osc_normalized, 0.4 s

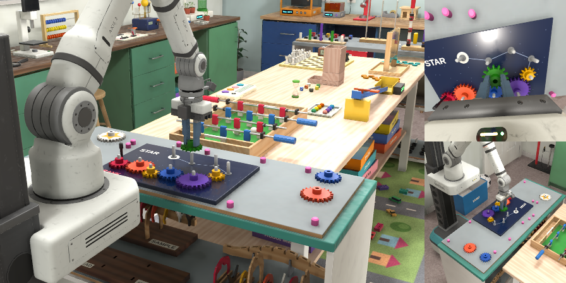R 558 5 111, 0 1 -100, -7 -100 -1, 23. Base. Camera -703 -770 637, 82 46 -34, 49 -87 0

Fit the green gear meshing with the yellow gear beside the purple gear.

[0.063, -0.531, -0.037, 0.000, 0.000, 0.000, 1.00, 0.000, 0.000, 0.000]
